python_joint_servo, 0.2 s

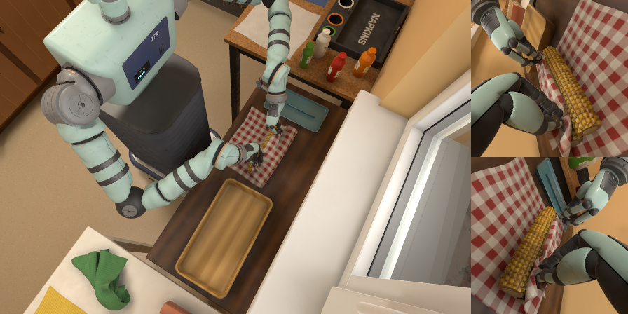R joints 43 32 -42 110 60 -76 -3, 494 -30 64, 41 -6 -91, 19 98 2, 0, tips 12 33 106, 18 42 106, 3 41 106. L joints 55 57 -60 113 66 -49 -4, 499 108 64, 41 5 -91, -17 99 -2, 0, tips 11 -30 105, 18 -40 105, 3 -40 106. Torso joints 207. Base. Camera 603 -333 984, -18 29 -94, 85 52 -1
right.servo_j([0.752, 0.550, -0.726, 1.919, 1.051, -1.318, -0.059])
right.gripper.move(0.000)
right.move_thumb(0.012, 0.033, 0.106)
right.move_index(0.018, 0.042, 0.106)
right.move_middle(0.003, 0.041, 0.106)
left.servo_j([0.962, 0.993, -1.051, 1.974, 1.151, -0.861, -0.075])
left.gripper.move(0.000)
left.move_thumb(0.011, -0.030, 0.105)
left.move_index(0.018, -0.040, 0.105)
left.move_middle(0.003, -0.040, 0.106)
torso.move(0.207)
base.move(0.000, 0.000, 0.000)

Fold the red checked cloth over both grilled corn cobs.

right.servo_j([0.737, 0.549, -0.734, 1.930, 1.031, -1.313, -0.060])
right.move_thumb(0.014, 0.048, 0.101)
right.move_index(0.017, 0.032, 0.101)
right.move_middle(0.003, 0.036, 0.103)
left.servo_j([0.948, 0.995, -1.052, 1.984, 1.135, -0.858, -0.070])
left.move_thumb(0.015, -0.053, 0.095)
left.move_index(0.015, -0.025, 0.098)
left.move_middle(0.004, -0.031, 0.101)
